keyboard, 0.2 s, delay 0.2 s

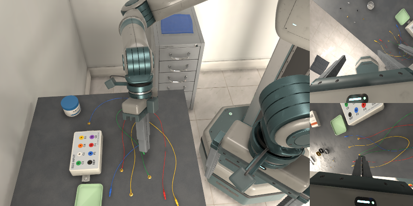R -30 697 396, 5 89 -44, 40 39 83, 4. L 170 516 194, 0 100 0, -80 0 60, 128. Camera 784, 0 78 63, 100 0 0

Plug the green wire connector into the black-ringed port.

R> a43 f4 s6 i7 q10 j7 x4
